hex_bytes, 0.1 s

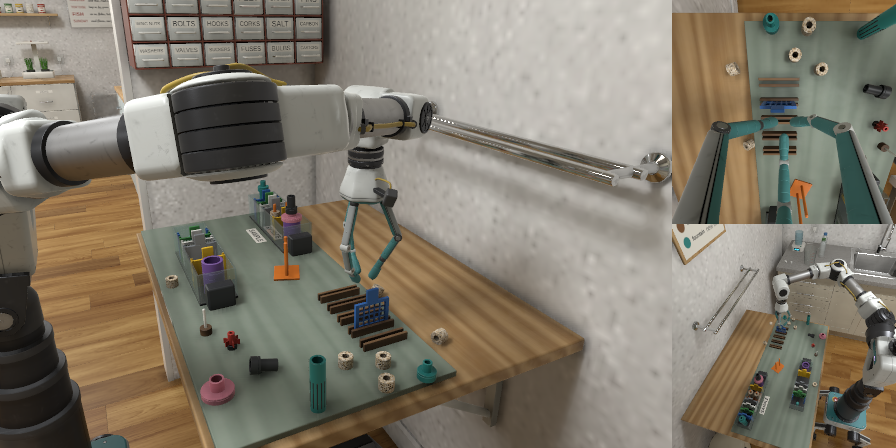R 49 425 815, 0 100 1, -100 -1 6, 22, tips 0 -17 200, 15 9 200, -15 8 200. Base. Camera 1332, 0 38 93, 100 0 0

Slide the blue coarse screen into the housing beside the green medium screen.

8137E2807800800800E06800800800800800800800800800800800800
